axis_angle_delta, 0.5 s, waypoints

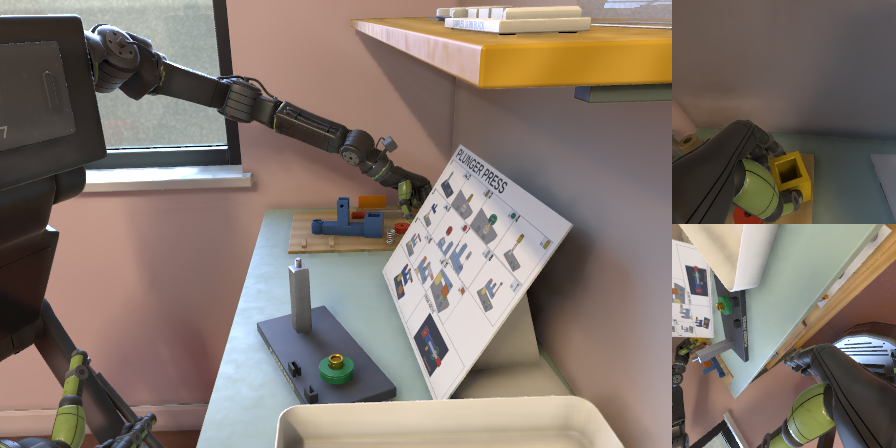R 402 -177 102, -37 91 17, 34 30 -89, 96, tips 15 -12 123, 21 106 124, 4 106 125, -13 107 122, -28 104 102. L 544 592 63, 41 -24 -88, -57 -82 -5, 22, tips 15 -20 124, 16 -71 125, 6 -44 67, -10 -40 59, -21 -39 54. Base. Camera 859 -511 504, -41 83 -37, 90 43 -3

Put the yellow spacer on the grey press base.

right position: 0.0 -0.1 0.0
left position: -0.4 -2.9 5.7; rotation: -0.01 0.02 -1.00 10.7; gripper: 0.8; thumb: 0.2 -2.2 -0.5; index: 0.3 2.2 -0.6; middle: 0.0 -0.1 -0.4; ring: 0.0 -0.2 -0.4; little: 0.0 -0.1 -0.2
base: 0.0 0.0 0.0
